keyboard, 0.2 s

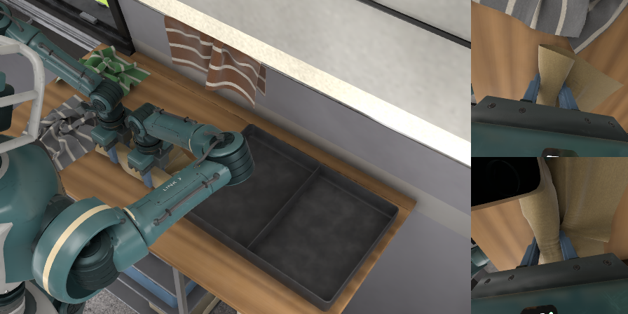R -199 1274 974, 0 100 0, 61 0 79, 36. L -293 1271 1047, 1 100 1, 60 -1 80, 34. Base. Camera 1290, 0 78 63, 100 0 0

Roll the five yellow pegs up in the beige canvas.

R> a2 f1 s1 x3 L> a1 f2 s1 x3
